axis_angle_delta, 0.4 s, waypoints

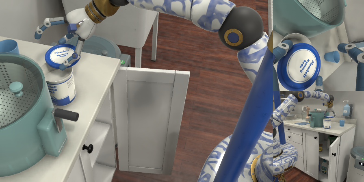R 73 710 1082, -44 66 -61, 58 72 36, 108, tips 0 -69 147, 47 27 147, -54 33 146. Camera -492 228 1654, 63 25 -73, 37 -93 1

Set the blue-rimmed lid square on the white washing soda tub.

position: -2.1 0.4 -1.0; rotation: -1.00 0.09 -0.01 0.7; gripper: 9.3; thumb: 0.0 0.5 0.1; index: 0.0 0.0 0.0; middle: 0.4 -0.6 0.0
